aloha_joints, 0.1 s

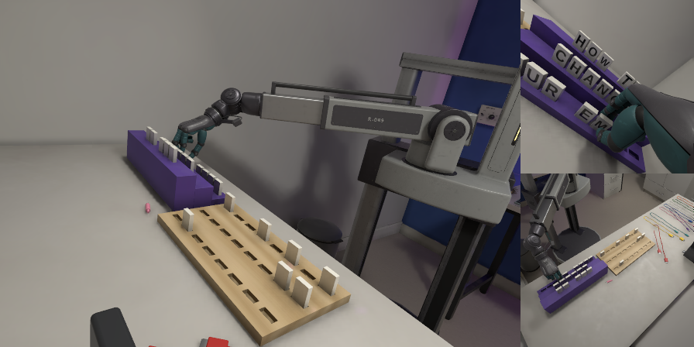R joints 65 85 168 42 -55 -61, 472 -620 873, 21 -6 -98, 92 -33 22, 19, tips 15 30 122, 24 65 123, 6 64 123, -8 30 73, -18 31 65. Torso joints 596. Base. Camera 1192 92 1200, -81 -49 -33, -56 81 17
[1.133, 1.490, 0.168, 0.739, -0.953, -1.059, 0.21, 0.015, 0.030, 0.122, 0.024, 0.065, 0.123, 0.006, 0.064, 0.123, -0.008, 0.030, 0.073, -0.018, 0.031, 0.065, 0.596, 0.000, 0.000, 0.000]

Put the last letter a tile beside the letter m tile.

[1.131, 1.523, 0.165, 0.723, -0.976, -1.030, 0.21, 0.015, 0.030, 0.122, 0.024, 0.065, 0.123, 0.006, 0.064, 0.123, -0.008, 0.031, 0.075, -0.018, 0.032, 0.067, 0.596, 0.000, 0.000, 0.000]
